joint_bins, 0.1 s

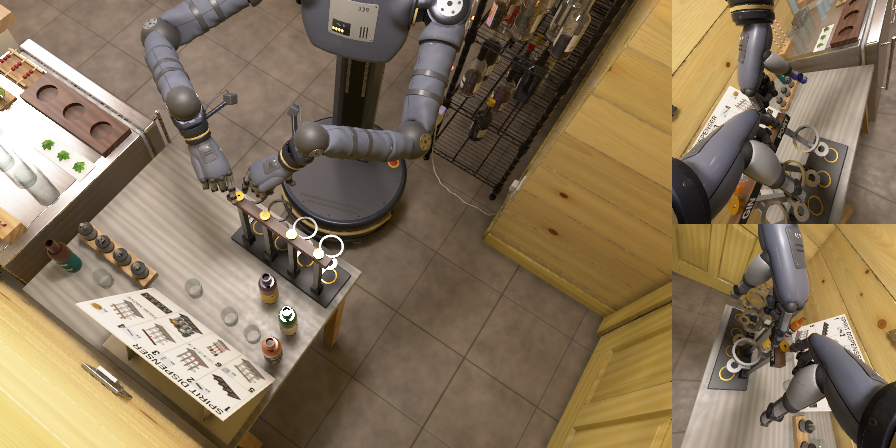R joints 68 46 -54 94 79 -73 -6, 595 -189 287, 1 0 -100, 69 73 0, 73, tips 15 -12 123, 13 108 123, 6 43 74, -10 40 66, -21 39 60. L joints 64 2 -44 80 54 -86 -6, 578 -83 288, 0 0 -100, -48 88 0, 71, tips 15 12 123, 18 -103 125, 6 -44 74, -10 -40 66, -21 -39 60. Torso joints 739. Base. Camera 1161 194 1463, -41 -7 -91, -26 96 4

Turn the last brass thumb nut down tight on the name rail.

127 131 129 132 129 128 129 188 128 128 128 128 128 128 128 128 128 128 128 128 128 128 128 129 128 129 124 129 129 125 191 128 128 128 128 128 128 128 128 128 128 128 128 128 128 128 128 128 128 128
